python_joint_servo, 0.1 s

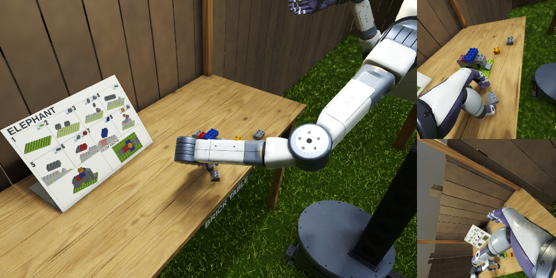R joints 33 33 -10 133 -120 66 -62, 498 -83 482, 16 98 7, 90 -12 -41, 96, tips 15 -12 123, 21 106 124, 4 106 125, -13 107 122, -28 104 102. L joints 11 57 -6 56 101 -85 -71, 415 526 44, -24 -24 -94, -70 72 -1, 47, tips 15 -16 124, 24 -77 125, 6 -78 125, -10 -41 66, -21 -39 59. Torso joints 754. Base. Camera -49 1059 735, 53 -58 -62, -73 -68 0
right.servo_j([0.568, 0.574, -0.173, 2.326, -2.097, 1.151, -1.090])
right.gripper.move(0.096)
right.move_thumb(0.015, -0.012, 0.123)
right.move_index(0.021, 0.106, 0.124)
right.move_middle(0.004, 0.106, 0.125)
right.move_ring(-0.013, 0.107, 0.122)
right.move_little(-0.028, 0.104, 0.102)
left.servo_j([0.198, 0.998, -0.102, 0.984, 1.756, -1.484, -1.235])
left.gripper.move(0.047)
left.move_thumb(0.015, -0.016, 0.124)
left.move_index(0.024, -0.077, 0.125)
left.move_middle(0.006, -0.078, 0.125)
left.move_ring(-0.010, -0.041, 0.066)
left.move_little(-0.021, -0.039, 0.059)
torso.move(0.754)
base.move(0.000, 0.000, 0.000)

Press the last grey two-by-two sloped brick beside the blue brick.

left.servo_j([0.194, 0.999, -0.100, 0.988, 1.757, -1.482, -1.233])
left.move_index(0.024, -0.076, 0.125)
